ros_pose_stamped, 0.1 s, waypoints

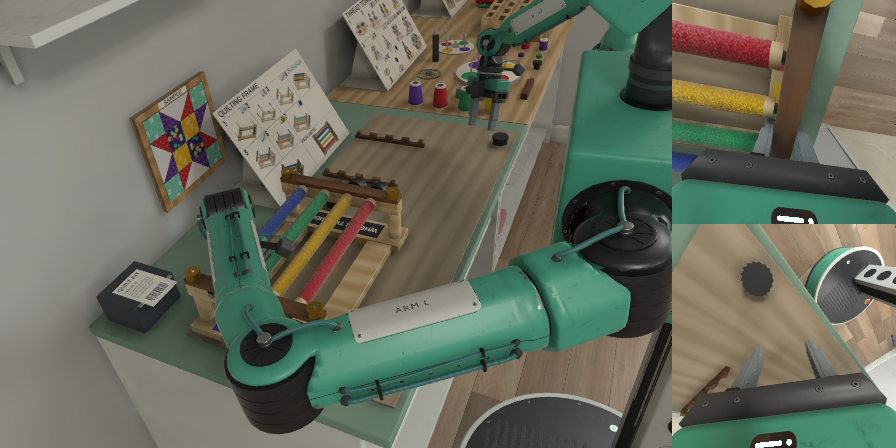R 363 -598 923, 3 34 -94, -79 58 19, 62. L 646 185 940, 0 0 -100, 8 100 0, 28. Base. Camera 159 780 1677, 35 -71 -61, -92 -37 -10
right_pose: {position: {x: 0.3629, y: -0.5976, z: 0.9233}, orientation: {x: -0.433, y: 0.885, z: 0.148, w: 0.089}}
right_gripper: {position: 0.0624}
left_pose: {position: {x: 0.6462, y: 0.1849, z: 0.9404}, orientation: {x: -0.039, y: -0.999, z: 0.000, w: 0.002}}
left_gripper: {position: 0.0277}
base: {forward: 0.0000, left: 0.0000, turn_left: 0.000}

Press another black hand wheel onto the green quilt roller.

right_pose: {position: {x: 0.3470, y: -0.6284, z: 0.9150}, orientation: {x: -0.447, y: 0.887, z: 0.102, w: 0.058}}
left_pose: {position: {x: 0.6462, y: 0.1849, z: 0.9404}, orientation: {x: -0.046, y: -0.999, z: 0.000, w: 0.002}}
left_gripper: {position: 0.0000}
base: {forward: 0.0000, left: -0.0001, turn_left: 0.000}
